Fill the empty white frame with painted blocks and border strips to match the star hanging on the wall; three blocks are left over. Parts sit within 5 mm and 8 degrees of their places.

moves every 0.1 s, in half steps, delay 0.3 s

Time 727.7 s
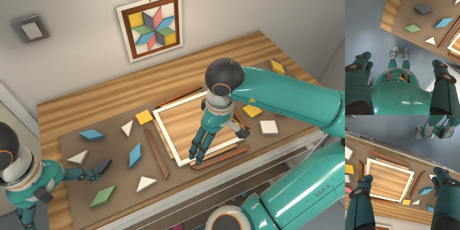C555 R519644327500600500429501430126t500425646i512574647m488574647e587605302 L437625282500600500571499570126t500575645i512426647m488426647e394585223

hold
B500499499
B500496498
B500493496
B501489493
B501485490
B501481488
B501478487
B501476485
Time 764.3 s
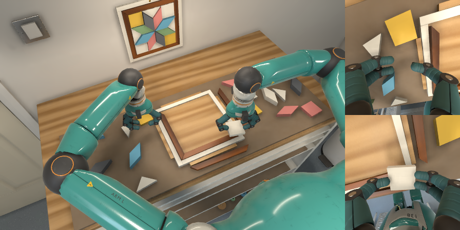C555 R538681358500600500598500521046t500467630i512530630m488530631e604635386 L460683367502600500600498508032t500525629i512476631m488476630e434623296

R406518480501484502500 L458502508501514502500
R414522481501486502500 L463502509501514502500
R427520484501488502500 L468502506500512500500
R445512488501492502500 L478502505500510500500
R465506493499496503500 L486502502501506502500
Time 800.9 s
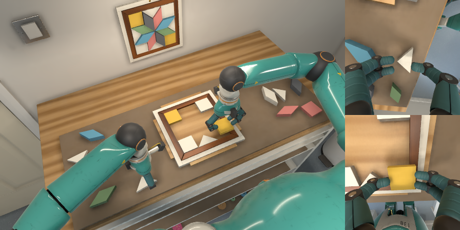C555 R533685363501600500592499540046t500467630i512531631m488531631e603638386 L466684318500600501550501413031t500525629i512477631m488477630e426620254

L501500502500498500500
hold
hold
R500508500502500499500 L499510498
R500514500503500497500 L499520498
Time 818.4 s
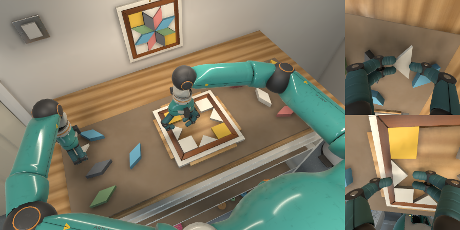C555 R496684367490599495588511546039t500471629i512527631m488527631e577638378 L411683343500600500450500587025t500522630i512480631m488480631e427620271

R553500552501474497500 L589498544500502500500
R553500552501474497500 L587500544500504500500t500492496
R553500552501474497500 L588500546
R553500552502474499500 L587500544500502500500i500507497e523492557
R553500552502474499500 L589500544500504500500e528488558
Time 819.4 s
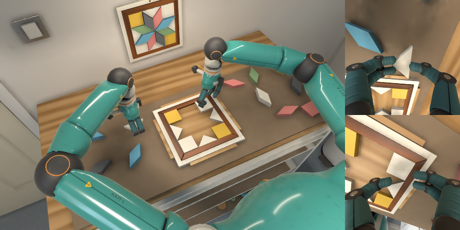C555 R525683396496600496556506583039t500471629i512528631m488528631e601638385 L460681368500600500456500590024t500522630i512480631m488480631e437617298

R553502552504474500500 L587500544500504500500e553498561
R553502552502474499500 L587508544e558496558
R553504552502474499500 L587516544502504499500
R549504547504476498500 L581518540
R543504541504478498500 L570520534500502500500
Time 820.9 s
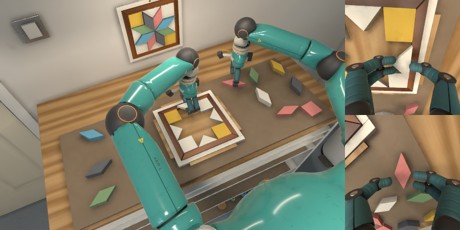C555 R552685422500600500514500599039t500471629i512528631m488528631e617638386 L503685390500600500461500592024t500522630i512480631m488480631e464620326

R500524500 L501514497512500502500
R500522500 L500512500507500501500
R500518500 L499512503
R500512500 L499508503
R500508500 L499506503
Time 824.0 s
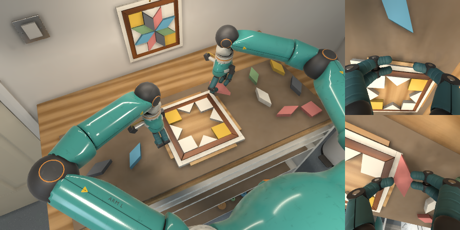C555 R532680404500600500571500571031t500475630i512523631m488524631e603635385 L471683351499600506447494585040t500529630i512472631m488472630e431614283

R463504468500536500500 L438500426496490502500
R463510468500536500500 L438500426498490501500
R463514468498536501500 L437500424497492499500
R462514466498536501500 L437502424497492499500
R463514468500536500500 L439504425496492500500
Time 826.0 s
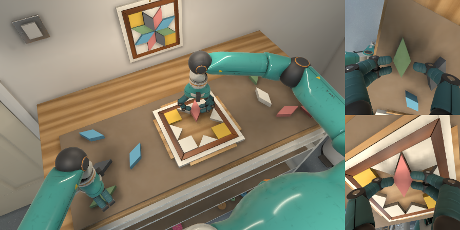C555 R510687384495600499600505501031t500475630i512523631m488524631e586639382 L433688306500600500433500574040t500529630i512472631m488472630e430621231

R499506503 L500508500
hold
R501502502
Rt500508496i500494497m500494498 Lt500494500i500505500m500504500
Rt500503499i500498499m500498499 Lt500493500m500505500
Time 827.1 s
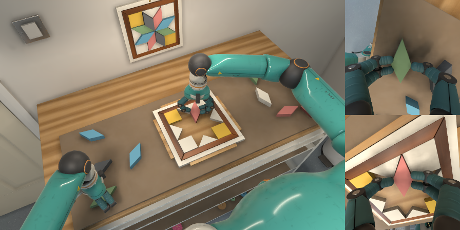C555 R509690385495600498600505501033t500474630i512524631m488525631e587641382 L432692306500600500433500574034t500526630i512475631m488475631e430621232

L500498500t500491497m500507498
R499494498 L500488500i500508497
R500486500i500501500 L501474502
R509478507 L510462509500502500500m500507497
R521476515 L521458520500506500500
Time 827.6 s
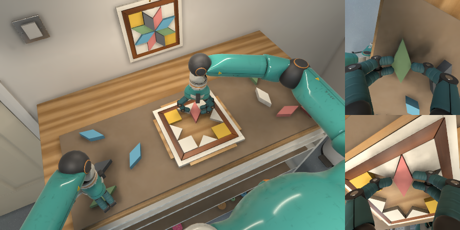C555 R509690385495600498600505501038t500472630i512527631m488527631e587640382 L432691306500600500433500574032t500525629i512476631m488476630e430621232

R537478528501500497500 L537462539498512501500
R553486539 L552472554497516499500
R565492547 L563484565499520498500
R570496551 L570492571500522500500
R572498550499498498500 L573496574500524500500e496478597
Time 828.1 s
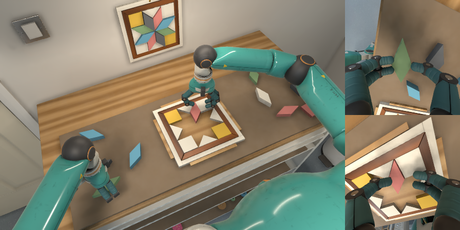C555 R517684390496600499600504501039t500471630i512528631m488527631e593638384 L440681314500600500439500579032t500525630i512476630m488476630e428619240

R572500550 L573498574502524499500
R573500552 L573498574502522499500
R574500554 L573500574500522500500
R573500552501498497500 L573500574500524500500
R573500552 L572502572500524500500
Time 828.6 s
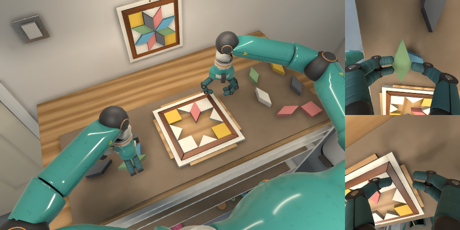C555 R535684403497600499600503502039t500471630i512528631m488527631e607638386 L458680332500600500456500590032t500525630i512476630m488476630e427615261

R573500552 L572500572502524499500e536490593
R573500552502500499500 L573500574502524499500e543490590
R573502552 L573504574502522499500e550496590
R570506551 L571512573500522500500
R565504549501498497500 L567512568500522500500
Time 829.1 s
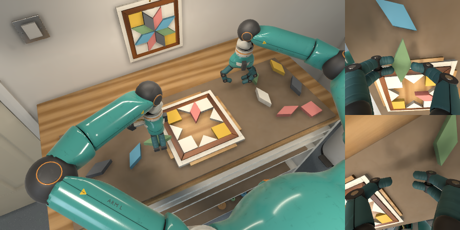C555 R557683419498600499600502503039t500471630i512528631m488527631e623637385 L480680354500600500479500598032t500525630i512476630m488476630e437612294

R558504541 L558514558502520499500
R543502530 L541510542502514499500
R526502517 L526504526502508499500
R512500508 L512500513
L503500503
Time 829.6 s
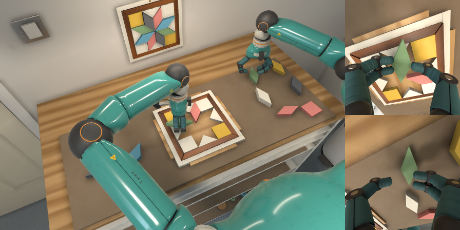C555 R573685431500600500600500504039t500471630i512528631m488527631e630637384 L497683370500600500497500600032t500525630i512476630m488476630e450615313

hold
hold
R501508502 L498504501504500498500
R499516503 L498506501506500500500
R499518503 L498508501
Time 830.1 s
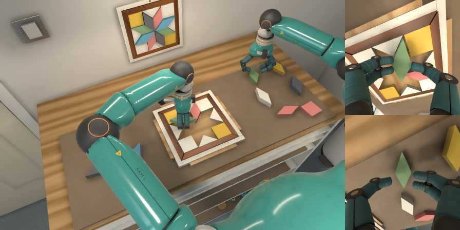C555 R575685432500600500600500504039t500471630i512528631m488527631e631637384 L498683372500600500499500600032t500525630i512476630m488476630e451615315

R500516500 L500508500
R500514500 L500510500
R500512500 L500512500
R500512500 L500514500
R500512500 L500512500
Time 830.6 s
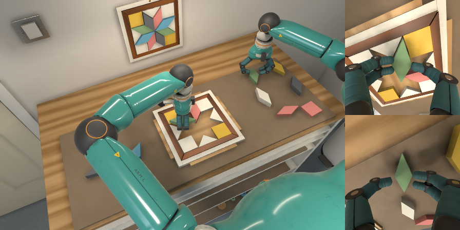C555 R575689433500600500600500504039t500471630i512528631m488527631e631639384 L498685372500600503499497600032t500525630i512476630m488476630e450616314

R500510500 L500512500
R500508500 L497512499
R500506500 L495510498
R500504500
hold
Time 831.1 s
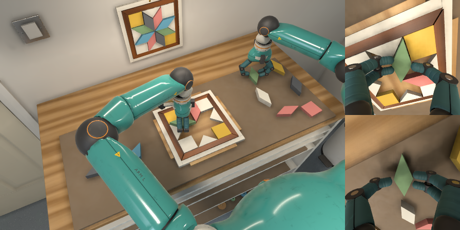C555 R575692433500600500600500504039t500471630i512528631m488527631e631640384 L498688372500600503499497600032t500525630i512476630m488476630e450618315

Rt500505500i500496500m500495500 Lt500493497i500506499m500506498
Ri500495500 L497502499t500498499i500502500m500502499
Rt500505500i500495500m500494500 Lt500501500i500499500m500499500
Rt500498500i500495500m500499500 Lt500502500i500498500m500498500
Rt500500498i500499499m500497498 Lt500503500i500497500m500497500
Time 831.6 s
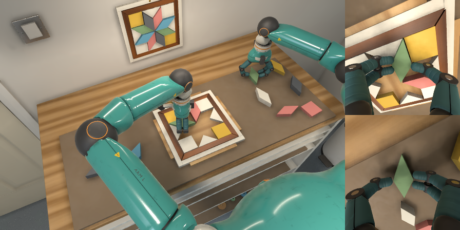C555 R575692433500600500600500504034t500474630i512525631m488525631e631640384 L498689372500600503499497600032t500525630i512476631m488476630e449618315

R500502500t500502498i500498499m500496498
Rt500504498i500498499m500496498
hold
R500498500
R500488500t500504499i500497499m500496499 L500492500
R499476498t500505499m500495499 L500486500t500501500i500498500m500499500
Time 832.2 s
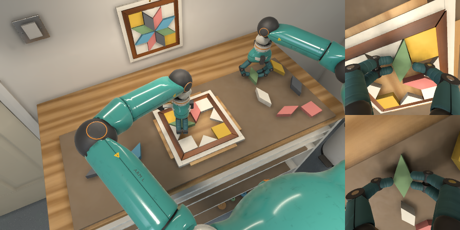C555 R575692433500600500600500504032t500474629i512523631m488523631e631640384 L497689372500600503499497600037t500528630i512474631m488473631e449618314

R495462493500506500500i500496498 L494478496
R488456487500512500500t500506498i500495498m500494498 L485476491500496500500i500499500
R477460475500518500500t500507497m500493497 L469478482500492500500
R468472463499526498500t500508497i500494498 L455486475500488500500e474484463
R460482456499532498500 L447492470500486500500
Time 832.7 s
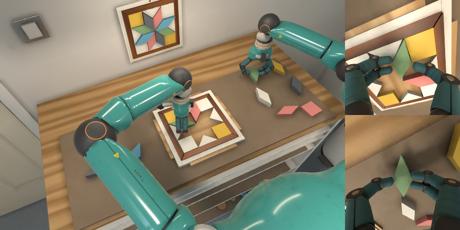C555 R574686432500600500600500501032t500474630i512523630m488523631e631637384 L496686371500600503498497600039t500529630i512472631m488473631e448616312

R459492452500536500500t500509496m500492497 L443494467500486500500
R458498450500538500500i500493498 L443498465497484499500
R456498451500538500500m500491497e486490502 L440500464497484499500
R456500451500536500500t500510495i500492497m500491496e482492503 L440502464498486501500
R456500451498538501500 L441500466498486501500
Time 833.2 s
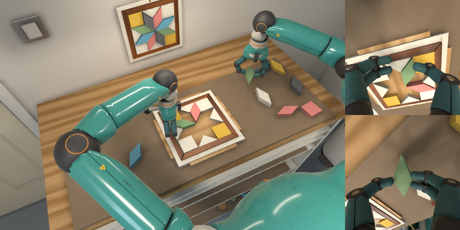C555 R565681421500600500596500473031t500474630i512523631m488523631e628636384 L483683364500600503486497599039t500529630i512472631m488472631e439614300

R458504450497538499500 L443502465498484501500
R457498453500538500500 L443498467500484500500
R456500451500538500500 L441500466500484500500
R456498451500538500500 L441500466498484501500
R458500450500536500500 L441500466498486501500
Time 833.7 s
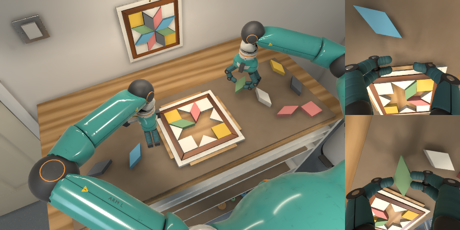C555 R553680407500600500581500442031t500474630i512523631m488523631e623635385 L467683354500600502472498596040t500529630i512472631m488472631e432615286

R458500450498536501500 L441500466500486500500
R456500451498538501500 L441500466500484500500
R456500451499538498500 L443500465498484501500
R458504450499538498500 L441502466498486501500
R458506450500538500500 L441502466500486500500
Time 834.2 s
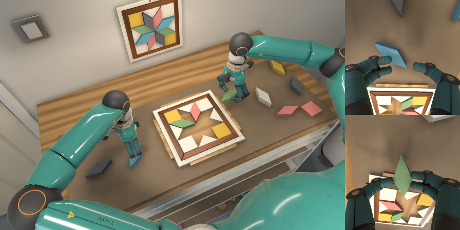C555 R541680393500600500556500417031t500474630i512523631m488523631e614635386 L451683345500600502458498591040t500529630i512472631m488472631e427617272

R456510451500538500500 L441502466500484500500
R457512453500538500500 L443504465498484501500
R460512456500534500500 L446506468498486501500
R466508460500530500500 L453504474500488500500
R475504471500522500500 L466502481500492500500
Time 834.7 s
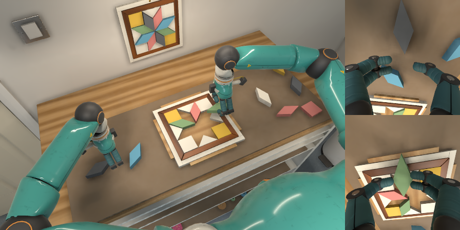C555 R531682381500600500527500404031t500474630i512523631m488523631e604635385 L436683336500600501447499585040t500529630i512472631m488472631e426618262

R484502483500514500500 L479500487500494500500
R493500492 L491498493
hold
L501500502
hold
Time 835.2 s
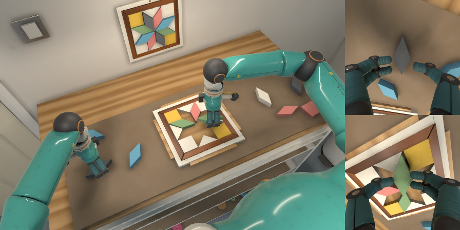C555 R523684372500600500503500400031t500474630i512523631m488523631e596635384 L425684330500600500439500579040t500529630i512472631m488472631e426619255

hold
hold
R502508499504502505500 L500508500
R504514498507500508500 L500514500
R503514501506500504500 L502516499
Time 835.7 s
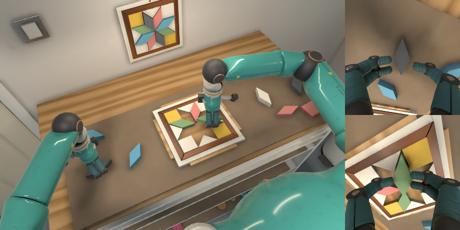C555 R522683371500600500502500400031t500474630i512523631m488523631e595635384 L425684329500600500438500579040t500529630i512472631m488472631e426619255

R501512502503500501500 L502516499
R500512500 L499516498
R500514500 L498514501e502496504
R503514501 L500510500
R504512500 L500508500
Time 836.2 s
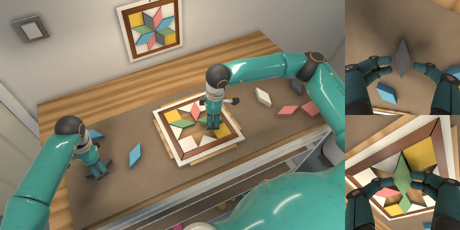C555 R523687371497600504502504400031t500474630i512523631m488523631e597637385 L425688329500600500438500579040t500529630i512472631m488472631e426620255

R504508500
R503506501 L499504498
L500502500
hold
Rt500508497i500494497m500493497 Lt500495500i500505500m500504500
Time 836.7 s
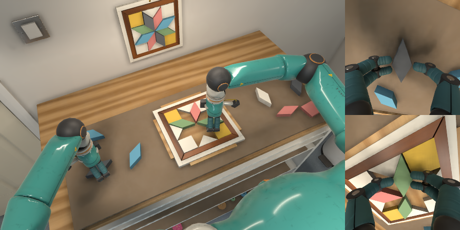C555 R523690371497600504502504400031t500474630i512523631m488523631e598639385 L425690329500600500438500579040t500529630i512472631m488472631e426620255

Rt500503499i500498499m500498499 Lt500494500m500505500
Rt500499500i500501500m500501500 Li500505500m500505500
Rt500498500i500502500m500502500 Lt500502500i500501500m500502500
Rt500496500i500504500m500504500 Lt500499499i500503499m500502499
Rt500497500i500504500m500504500 Lt500495497i500506497m500505498
Rt500499500 Lt500491496i500508497m500507497
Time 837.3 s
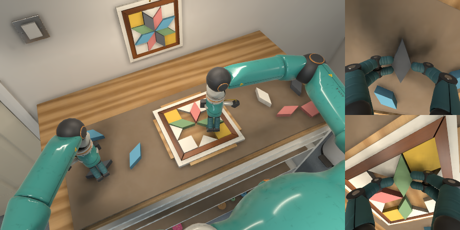C555 R523690372497600504502504400032t500474630i512523631m488523631e598639385 L425690329500600500438500579033t500525630i512475631m488475631e426620255

Li500506497
Rm500500499 L500498500t500491496i500508497m500508497
R500494500 L500488500
R502486499t500499500i500501500m500501500 L501476502
R509478501m500501500 L509462505500504500500
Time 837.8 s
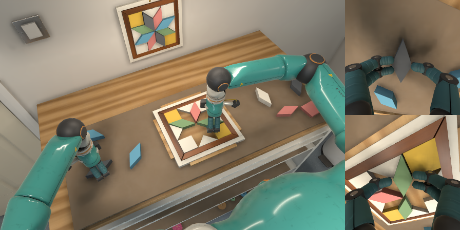C555 R524690372497600504502504400039t500471630i512527631m488527631e598639385 L425690329500600501438499579032t500525629i512476631m488476630e426620255

R519476503500498500500 L518456512498510501500
R535480505499494498500 L536462524498518501500
R549486508497492499500 L551472535499526498500
R558492511497492499500e560492504 L560484542499534498500
R565496510499492498500e565492501 L566490546500536500500
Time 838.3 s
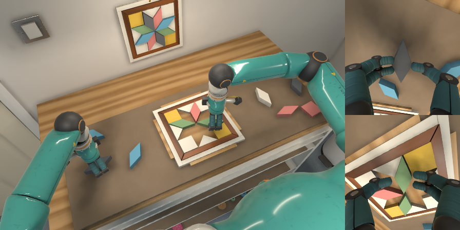C555 R526685372497600504503504400040t500471630i512528631m488528631e602636385 L428682331499600500442500582032t500525629i512477631m488476630e426618258

R565498510499492498500e566496499 L568496546500536500500
R565500510500490500500e567496494 L568500546502536499500e512488556
R565500510500490500500 L568500546502538499500e514486557
R567500511497490499500 L568500546500538500500
R567500511497490499500 L568500546499536498500
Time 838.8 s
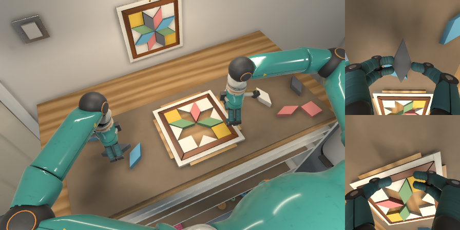C555 R543684375498600503511503401040t500471630i512528631m488528631e620634385 L445678343500600500471500596032t500525629i512477631m488476630e428616272

R565500510499492498500 L568502546499536498500
R565500510499492498500 L568500546502536499500
R565500510499490498500 L568500546502536499500
R567500511499490498500 L568500546500538500500
R565500512499490498500 L566500546500538500500e536498563
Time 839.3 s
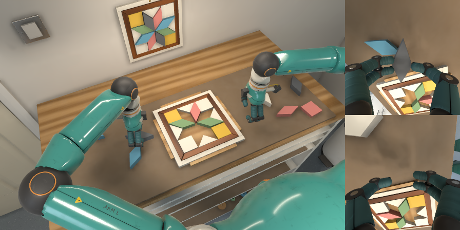C555 R561683378498600502520502402040t500471630i512528631m488528631e639633381 L464678356500600500506500600032t500525629i512477631m488476630e434614290

R565500510499492498500 L566500546500536500500e539498560
R565502510500492500500 L568502546502536499500e545500562
R565504510500490500500 L568508546502536499500
R565504510499490498500 L568510546502536499500
R560504510499492498500 L562514542500534500500
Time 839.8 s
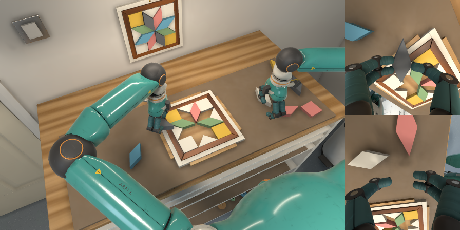C555 R579684381499600501529501404040t500471630i512528631m488528631e656631372 L483679368500600500540500591032t500525629i512477631m488476630e444615307

R553502509499492498500 L554512536500530500500
R539502506 L538508525500522500500
R523502504499498498500 L524502516502514499500
R510500503 L510500509
hold
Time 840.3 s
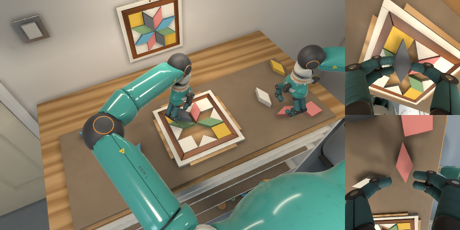C555 R595685384500600500537500407040t500471630i512528631m488528631e668627361 L499681379500600500567500574032t500525629i512477631m488476630e456618320

R500500500500500500500 L500500500
hold
L500500500
R503508501 L500506500502500499500
R503518501 L500514500504498498500
R503520501 L500516500
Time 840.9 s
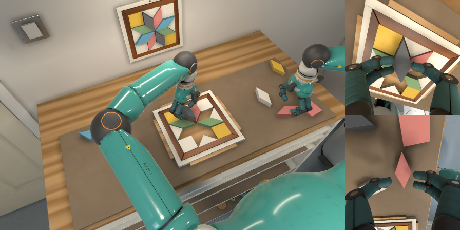C555 R597685384500600500537500407040t500471630i512528631m488528631e669626360 L502682381500600501570499572032t500525629i512477631m488476630e457618321

R500518500 L500514500500500500500
R500516500 L500512500
R500516500 L500512500
R500514500 L500512500
R500512500 L500512500
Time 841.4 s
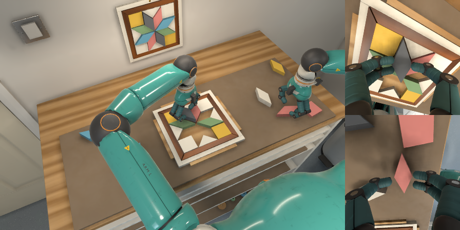C555 R598689384500600500537500407040t500471630i512528631m488528631e669627360 L502685381501600502569498572032t500525629i512477631m488476630e456620321

R500508500 L500510500
R500504500 L502506499
hold
hold
Rt500505500i500495500m500495500 Lt500493497i500506498m500506498
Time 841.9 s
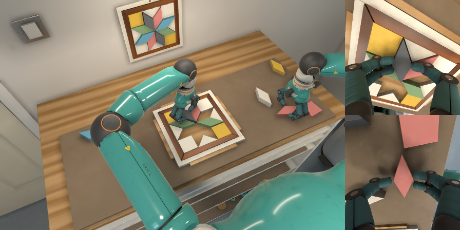C555 R598692384500600500537500407040t500471630i512528631m488528631e669628361 L502688381501600502569498572032t500525629i512477631m488476630e456621321

Rt500506500 Lt500498499i500502499m500502499
Ri500495500m500495500 Lt500501500i500499500m500499500
Rt500501500i500495500m500498500 Lt500502500i500498500m500498500
Rt500501499i500498499m500497499 Lt500503500i500497500m500497500
Rt500501498i500498498m500497498 Lt500502500i500497500
Rt500503498i500497498m500496498
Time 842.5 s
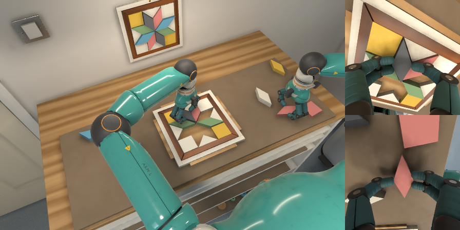C555 R598692384500600500537500407032t500475630i512524631m488525631e669628361 L502688381501600502569498572032t500526629i512477631m488476630e456621321

hold
R500500500t500504499
R500488500i500497499m500496499 L500496500
R497476499t500505498i500496499 L497490499t500501500i500499500m500499500
R488462496500496500500m500495499 L488482498500498500500
